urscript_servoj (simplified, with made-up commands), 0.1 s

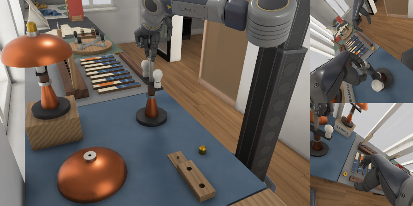R joints 94 49 -119 131 16 -71 45, 365 -208 1032, 0 0 -100, 100 3 0, 55, tips 15 12 124, 24 81 125, 6 82 125, -10 40 66, -22 40 59. L joints 39 64 -86 86 89 -65 -47, 466 54 1048, 1 0 -100, -5 100 0, 22, tips 15 -29 124, 25 -66 125, 6 -66 125, -9 -40 57, -21 -40 52. Torso joints 750. Base. Camera 643 876 1348, -19 -84 -51, -97 22 0
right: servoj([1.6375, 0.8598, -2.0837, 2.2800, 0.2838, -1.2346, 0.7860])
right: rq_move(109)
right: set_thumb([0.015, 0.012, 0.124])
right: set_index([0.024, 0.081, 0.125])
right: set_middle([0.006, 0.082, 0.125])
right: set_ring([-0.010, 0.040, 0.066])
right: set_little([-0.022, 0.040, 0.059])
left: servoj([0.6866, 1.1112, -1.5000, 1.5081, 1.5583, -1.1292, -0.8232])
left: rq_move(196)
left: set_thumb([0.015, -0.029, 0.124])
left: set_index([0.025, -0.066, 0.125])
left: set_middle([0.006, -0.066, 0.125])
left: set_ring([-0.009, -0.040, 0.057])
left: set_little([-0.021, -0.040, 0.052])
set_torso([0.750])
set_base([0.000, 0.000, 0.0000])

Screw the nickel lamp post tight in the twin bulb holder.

right: servoj([1.6366, 0.8597, -2.0825, 2.2805, 0.2845, -1.2361, 0.7859])
right: set_index([0.024, 0.082, 0.125])
right: set_little([-0.021, 0.040, 0.059])
left: servoj([0.5250, 1.1587, -1.4388, 1.2751, 1.7550, -1.3755, -1.3136])
left: rq_move(235)
left: set_thumb([0.017, -0.045, 0.119])
left: set_index([0.023, -0.056, 0.122])
left: set_middle([0.006, -0.057, 0.122])
left: set_ring([-0.010, -0.041, 0.056])
left: set_little([-0.021, -0.041, 0.051])
set_base([0.000, 0.000, 0.0004])
